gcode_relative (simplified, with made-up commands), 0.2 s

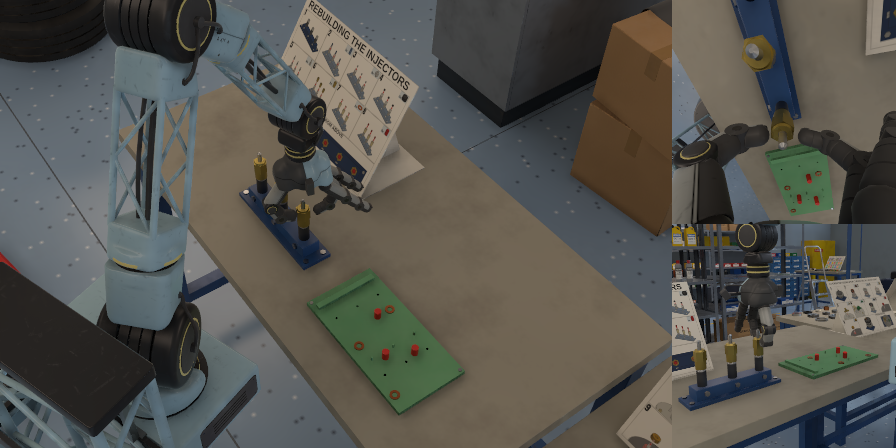R 555 75 118, 2 -2 -100, 80 -60 3, 35, tips 0 -30 158, 30 125 157, 0 28 160, -30 123 158. Camera -392 -682 1434, 54 39 -74, 58 -81 0

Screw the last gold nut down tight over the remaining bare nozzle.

G91 G1 X1.1 Y2.6 Z0.6 A0.0 B0.0 C0.0 S34.2
M100 (thumb) 0.0 -0.2 -1.0
